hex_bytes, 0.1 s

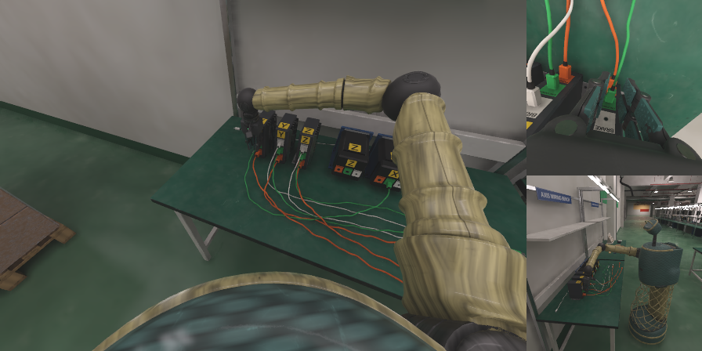R -40 554 716, 5 99 14, -92 -1 39, 25. Base. Head -8 47. Camera 675, 0 73 68, 100 0 0

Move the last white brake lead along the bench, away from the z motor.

81E7FB6BF815817851BB6800800800800800
